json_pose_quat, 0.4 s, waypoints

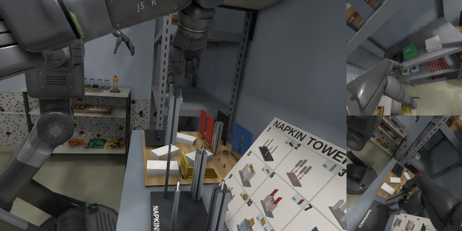R 249 -481 328, 1 1 -100, 36 93 1, 21, tips 14 29 124, 23 65 125, 6 65 125, -10 42 56, -22 41 51. L 338 425 400, 0 0 -100, -100 0 0, 96, tips 15 12 123, 21 -106 124, 4 -106 125, -13 -107 122, -28 -104 102. Base. Camera 39 -859 399, 46 83 -30, 88 -46 9
{"right": {"position": [0.249, -0.481, 0.328], "rotation": [0.005, 0.184, 0.983, 0.004], "gripper": 0.021, "thumb": [0.014, 0.029, 0.124], "index": [0.023, 0.065, 0.125], "middle": [0.006, 0.065, 0.125], "ring": [-0.010, 0.042, 0.056], "little": [-0.022, 0.041, 0.051]}, "left": {"position": [0.338, 0.425, 0.400], "rotation": [0.001, -0.708, 0.707, 0.001], "gripper": 0.096, "thumb": [0.015, 0.012, 0.123], "index": [0.021, -0.106, 0.124], "middle": [0.004, -0.106, 0.125], "ring": [-0.013, -0.107, 0.122], "little": [-0.028, -0.104, 0.102]}, "base": [0.000, 0.000, 0.000]}

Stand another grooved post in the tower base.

{"right": {"position": [0.250, -0.480, 0.216], "rotation": [0.010, 0.193, 0.981, 0.004], "gripper": 0.006, "thumb": [0.015, 0.043, 0.120], "index": [0.022, 0.058, 0.123], "middle": [0.006, 0.058, 0.122], "ring": [-0.010, 0.042, 0.057], "little": [-0.021, 0.041, 0.051]}}
